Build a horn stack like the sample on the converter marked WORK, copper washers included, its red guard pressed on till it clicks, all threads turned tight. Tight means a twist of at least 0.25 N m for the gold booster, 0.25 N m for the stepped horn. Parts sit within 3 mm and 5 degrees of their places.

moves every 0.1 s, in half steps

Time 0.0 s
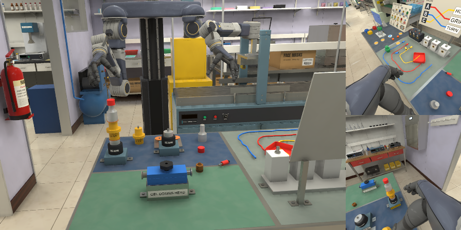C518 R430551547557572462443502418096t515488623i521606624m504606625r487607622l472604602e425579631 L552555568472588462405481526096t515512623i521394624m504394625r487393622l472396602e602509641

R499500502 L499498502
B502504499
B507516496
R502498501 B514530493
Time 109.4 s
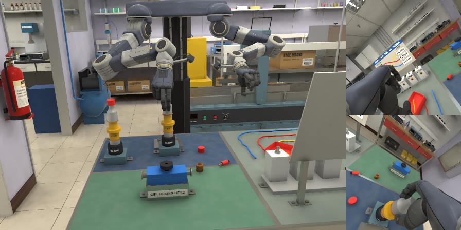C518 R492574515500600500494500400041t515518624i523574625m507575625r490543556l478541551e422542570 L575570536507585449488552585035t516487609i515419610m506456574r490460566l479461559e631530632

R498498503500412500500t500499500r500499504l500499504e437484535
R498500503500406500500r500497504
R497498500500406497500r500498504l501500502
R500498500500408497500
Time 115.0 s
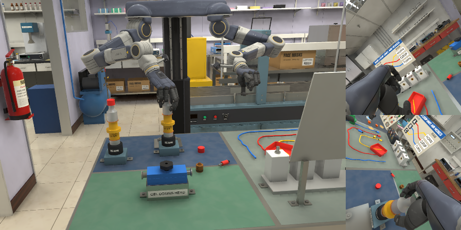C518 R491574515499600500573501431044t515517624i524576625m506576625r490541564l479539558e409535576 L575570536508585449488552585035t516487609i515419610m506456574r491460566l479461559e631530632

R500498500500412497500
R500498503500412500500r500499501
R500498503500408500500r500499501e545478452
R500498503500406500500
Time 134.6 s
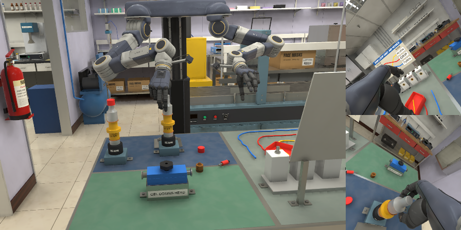C518 R489574515499600500483500401022t507527623i524570626m505559622r490543556l478542551e424543570 L574570536508585449488552585096t515512623i524394624m506394625r491460566l479461559e631530632

Rt504489501i500510500m501516502r500499502l500499501
Rt509487501i500510500m502518501r500498506l501498505
Rt509489500i500505499m502517500r500499504l501499504
Rt504497500m501506500r501497504l501498504
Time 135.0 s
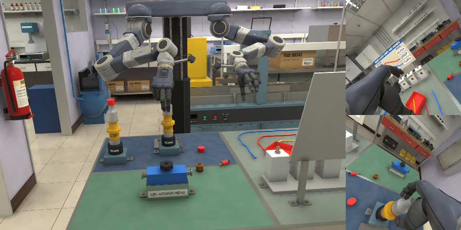C518 R492574515500600500484500401052t514513624i524580626m507580625r490541560l478540555e425543569 L575570536508585449488552585096t515512623i524394624m506394625r491460566l479461559e631530632

Rt501502501i500498500m500499501r501498504l501498503
R496498502m499496501 L494500501499500502500t500491502i500508502m500504500
R499486502t500502500r500500502l500500502 L481508492502498507500t500483502i500516502m500512500
R499472502r499500502 L461516482506494515500t500484501i500515501m500512500
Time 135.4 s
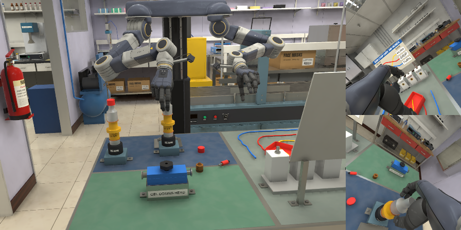C518 R491574515500600500484500401049t515515625i524578625m506579625r491539564l479538558e425543569 L574570536507586449487552585095t515507624i524399625m506396625r491460566l479461559e630532630

R500456503496498502500r499501501 L437524474510492523500t500489500i500510500m500512500e467546439
R496442502492498504500r500501501l500501501 L422532467511490529500t500490500i500509500m500512500e454554429
R481430498489498507500r500501501e491462483 L417534463511488531500t500494500i500510500m500512500e443558430
R464424494487498507500e476460492 L414534463513488533500t500495500i500510500m500512500e438556436
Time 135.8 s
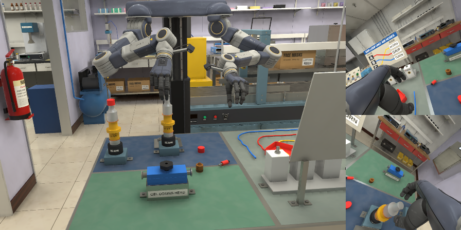C518 R491563515498600496485496401048t515515624i524578626m506578625r490540565l478539559e424537566 L559577529493589455473541587061t515490625i524415626m506413625r491460566l479461559e620543616

R433452488485498506500e452480519 L414536463513488533500t500497500i500504500m500505500e434548441
R405486482485498509500e432500548 L414536463513488533500t500497500i500503500m500504500e432542447
R393504477485498509500e428510563 L414536463513488533500t500497500e430536453
R394508476487496507500e433512569 L417538466511488531500i500502499e434530458
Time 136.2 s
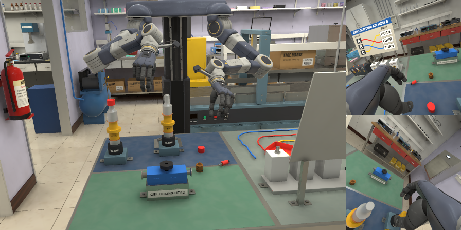C518 R471555510491598483488482402048t515515624i524578626m506578625r490540566l478539559e411535575 L537586519472589464454521587048t515486625i524423626m506422626r490460566l479461559e605553604

R396510477487498507500e441512573 L432550470509490530500t501490499i499506499m500506499r500500498l500500499e443528473
R396508477487498507500e449510575 L450564476509490527500t500498500i500499500m500501500r499500500l500500501e453526489
R399508477487498507500e458510574 L474578487507492521500i500498500m500499500l500500501e465526506
R399506477485498509500e465508571 L492584497503496515500r500500501e478526518
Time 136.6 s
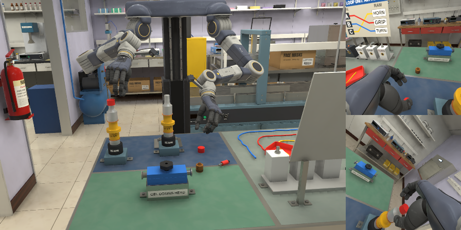C518 R448558503486595474491472404048t515515624i524578626m506578625r490540566l478539560e399538591 L525600514457585468445504584042t515482625i524424625m506424625r490460566l478461560e595559601

R398506478485498509500e471506566 L502568501503498510500e486522517
R398508478487498507500e478506561 L503546502501498506500e490514510
R397508476487498507500e483504555 L503522502
R397508476485498506500e486500547 L503506502
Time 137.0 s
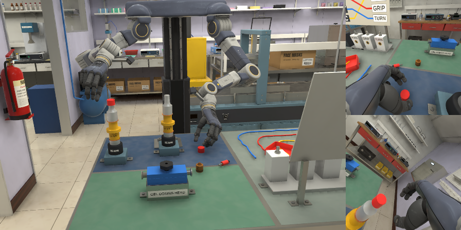C518 R424559497481591464495462408048t515515624i524578626m506578625r490540566l478539560e393539605 L524612514453583469444500583045t515483625i524423625m506423625r490460566l478461560e592562604

R399508477485498506500e488498541
R399508477485498509500e490496533
R399506477485498509500e490490523
R403508478487498507500
